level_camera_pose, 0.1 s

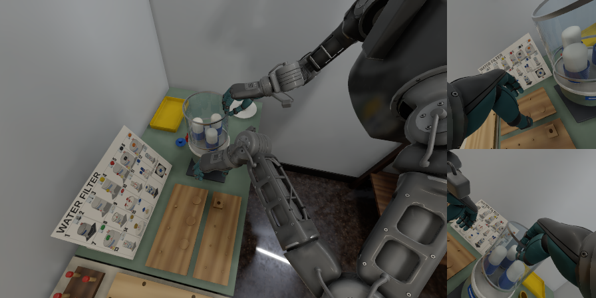R 39 508 506, -43 90 -2, -90 -43 -5, 0, tips 16 41 123, 21 55 125, 4 52 125, -12 55 121. L -15 605 319, 0 100 1, 99 0 -10, 60, tips 15 -9 125, 21 -84 125, 4 -84 125, -12 -85 122. Base. Camera 1638, 3 82 57, 100 -3 0
R510627376457590498410457495000t500500500i500500500m500500500r500500500 L496651330500600501599500490060t500500500i500500500m500500500r500500500 B500500500

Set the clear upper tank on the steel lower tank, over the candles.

R510633376457590498410457495000t501523489i499485494m501492495r500498499 Lt500501500m500499500
